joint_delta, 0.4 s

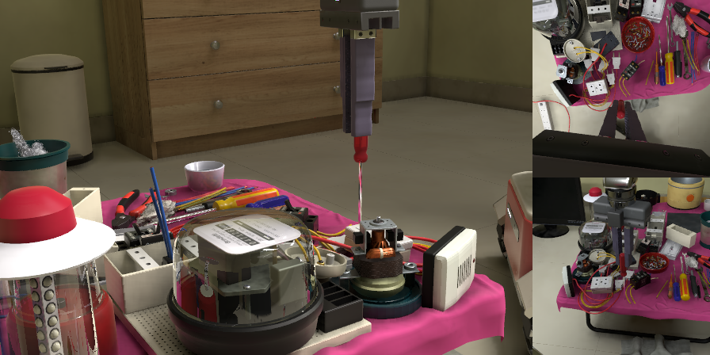R joints -35 86 63 0 32 5, 543 368 148, -1 -1 -100, 50 -87 0, 15. Camera 461 1158 307, 24 -93 -27, -97 -24 -3

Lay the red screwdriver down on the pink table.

R505501497500502496491
